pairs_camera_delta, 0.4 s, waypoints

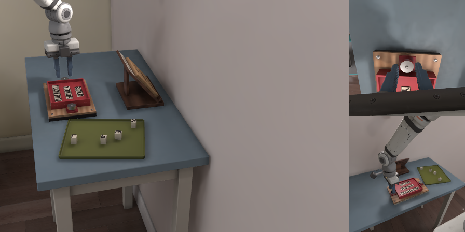R -394 -153 1601, -5 87 49, 90 -18 41, 31. Base. Camera 1596, 5 -87 -49

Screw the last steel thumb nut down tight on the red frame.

position x=+21 y=-68 z=-25 grip=+5 | base forward=+0 left=+0 turn_left=+0.0
